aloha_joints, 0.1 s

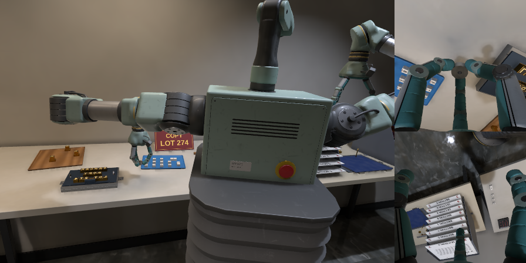R joints 147 68 -108 110 -123 155 101, 326 -383 412, 0 0 -100, 51 86 0, 142, tips 0 -82 147, 71 41 147, -71 41 147. L joints 55 84 -64 124 -129 101 173, 334 425 85, 0 0 -100, -96 27 0, 20, tips 0 17 146, 16 -10 146, -17 -9 146. Torso joints 409. Base. Camera -565 120 519, 96 6 -29, 8 -99 6
[0.951, 1.471, -1.125, 2.164, -2.256, 1.757, 3.012, 0.14, 0.000, 0.017, 0.146, 0.016, -0.010, 0.146, -0.017, -0.009, 0.146, 2.563, 1.186, -1.877, 1.927, -2.139, 2.700, 1.770, 1.00, 0.000, -0.082, 0.147, 0.071, 0.041, 0.147, -0.071, 0.041, 0.147, 0.409, 0.000, 0.000, 0.000]

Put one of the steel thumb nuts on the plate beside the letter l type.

[0.810, 1.497, -0.984, 2.145, -2.244, 1.746, 3.012, 0.04, 0.000, 0.008, 0.142, 0.004, -0.004, 0.140, -0.005, -0.002, 0.140, 2.566, 1.185, -1.879, 1.926, -2.140, 2.702, 1.768, 1.00, 0.000, -0.082, 0.147, 0.071, 0.041, 0.147, -0.071, 0.041, 0.147, 0.408, 0.000, 0.000, 0.000]
